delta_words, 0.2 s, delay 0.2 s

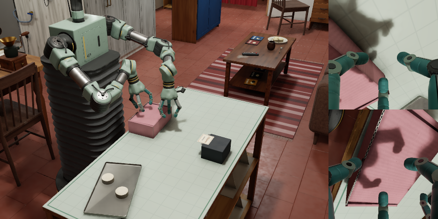R -129 986 1738, 29 95 -8, 82 -29 -48, 74, tips 0 -46 146, 39 22 147, -38 22 147. L 16 991 1658, 3 98 -17, 88 -11 -47, 51, tips 0 33 146, 28 -18 147, -29 -17 147. Base. Camera 1097, -1 50 86, 100 1 0

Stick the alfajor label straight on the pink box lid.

R left 1 up 3 away 1 tipaway 0 open 2t500501500i500500500m500500500 L right 1 up 3 away 1 tipaway 0 close 1t500499500i500502500m500500500 B500500500
